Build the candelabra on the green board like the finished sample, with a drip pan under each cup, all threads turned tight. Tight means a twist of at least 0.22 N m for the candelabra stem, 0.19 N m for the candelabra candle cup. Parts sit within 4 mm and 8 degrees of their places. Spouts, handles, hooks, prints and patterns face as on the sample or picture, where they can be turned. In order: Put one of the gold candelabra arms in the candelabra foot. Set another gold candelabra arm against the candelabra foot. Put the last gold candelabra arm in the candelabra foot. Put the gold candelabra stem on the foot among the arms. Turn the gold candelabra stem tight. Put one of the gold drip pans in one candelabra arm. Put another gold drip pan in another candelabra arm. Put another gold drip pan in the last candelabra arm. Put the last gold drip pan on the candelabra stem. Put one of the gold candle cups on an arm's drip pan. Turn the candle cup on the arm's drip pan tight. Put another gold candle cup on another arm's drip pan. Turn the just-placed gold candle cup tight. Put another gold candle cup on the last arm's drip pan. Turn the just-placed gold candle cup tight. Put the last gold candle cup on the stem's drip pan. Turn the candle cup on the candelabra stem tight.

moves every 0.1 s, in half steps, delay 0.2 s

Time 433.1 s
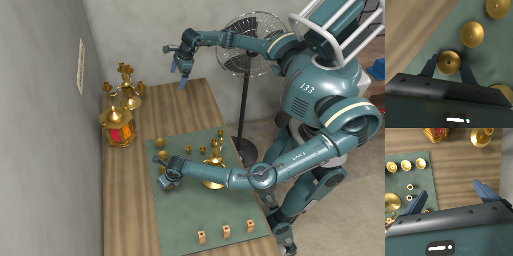C546 R476701523466594500470489595110e538681575 L466759424474592528574500567052e549695384

L548450454499474499500
L560448447499468499500
L570450448500466497500
L576450453501466499500
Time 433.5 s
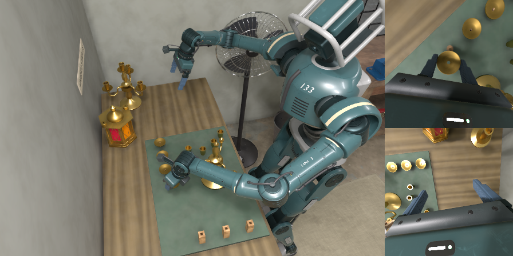C546 R476701523466594500470489595110e538681575 L474750417470593523563500578052e554692371

L578448466500466500500
L581448477500466500500
L585448491500466500500
L585450500501466501500
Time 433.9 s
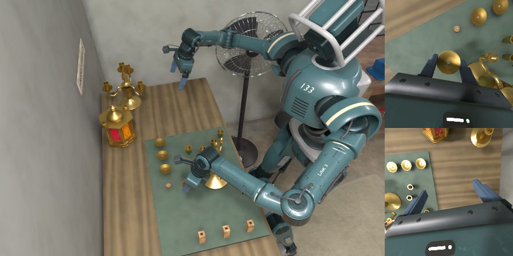C546 R476701523466594500470489595110e538681575 L491739409466593516541500591052e566687354

L581452507501466501500
L577456511501468501500
L558466511501476501500
L539478509501486501500e507490493
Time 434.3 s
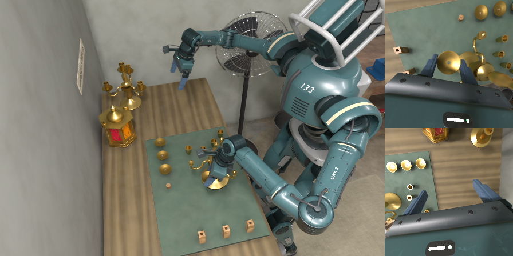C546 R476701523466594500470489595110e538681575 L511727410462592507514499599052e575683346

L519490504501492501500e503492497
Le500496500
hold
hold
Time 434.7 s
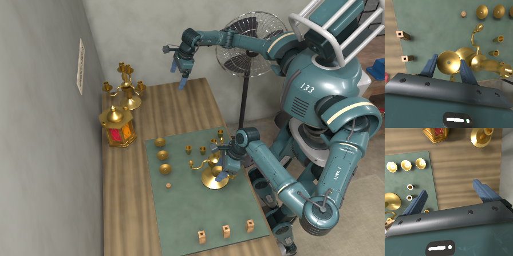C546 R476701523466594500470489595110e538681575 L517725411460592505507498600052e576681345

hold
L512500505
L526500510
L542504514500500497500
L552506518
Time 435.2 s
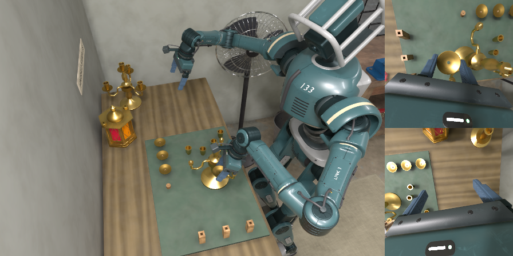C546 R476701523466594500470489595110e538681575 L519725412460592505507498600052e576682344

L552508518
L546510518
L530514512
L516514507
